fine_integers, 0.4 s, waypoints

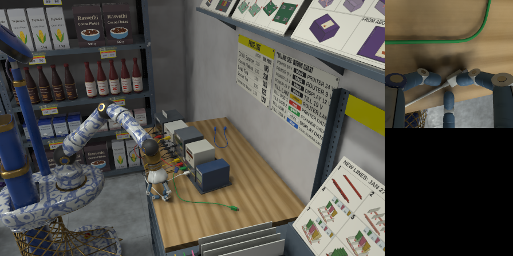R 430 -415 856, 8 -24 -97, -68 -72 12, 28, tips 0 -22 132, 19 10 132, -19 11 133. Base. Camera 88 -1472 1790, 38 80 -46, 90 -43 -2
42955,-41519,85556,27342,-10652,2486,2774,0,-2187,13242,1893,1050,13211,-1913,1105,13257,0,0,0

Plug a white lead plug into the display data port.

43210,-42007,85473,26300,-10716,3237,3048,0,-2255,13267,2309,1126,13570,-1982,1104,13274,22,0,-1
